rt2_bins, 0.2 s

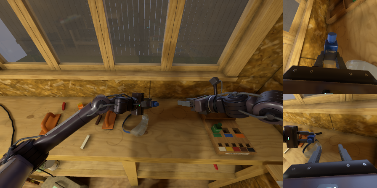R 508 -214 1249, 64 47 -60, 46 -87 -19, 53. L 563 -48 1175, 51 -68 -53, -69 5 -72, 32. Base. Head 0 43. Camera 139 -1 1647, 73 0 -69, 0 -100 0

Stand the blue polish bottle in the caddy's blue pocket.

0 129 136 132 131 122 132 126 127 101 132 107 132 142 192 128 128 128 128 128
